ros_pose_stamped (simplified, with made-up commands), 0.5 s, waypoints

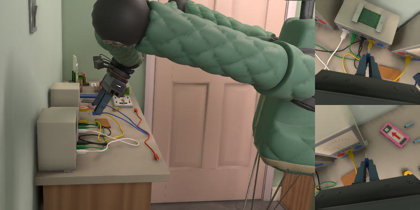R 745 -93 68, 50 5 -87, 9 -100 0, 9. L 694 74 83, 45 22 -87, 44 -90 -1, 9. Camera 356 1297 448, 11 -96 -26, -99 -13 5
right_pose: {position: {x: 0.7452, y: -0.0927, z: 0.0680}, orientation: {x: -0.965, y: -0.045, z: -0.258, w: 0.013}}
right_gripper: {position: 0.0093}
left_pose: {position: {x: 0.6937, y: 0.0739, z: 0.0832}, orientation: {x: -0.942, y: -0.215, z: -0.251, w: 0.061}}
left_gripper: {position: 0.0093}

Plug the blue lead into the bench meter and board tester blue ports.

right_pose: {position: {x: 0.7626, y: -0.0814, z: 0.0556}, orientation: {x: -0.955, y: -0.140, z: -0.257, w: 0.040}}
right_gripper: {position: 0.0000}
left_pose: {position: {x: 0.7206, y: 0.0528, z: 0.0575}, orientation: {x: -0.956, y: -0.143, z: -0.255, w: 0.041}}
left_gripper: {position: 0.0000}
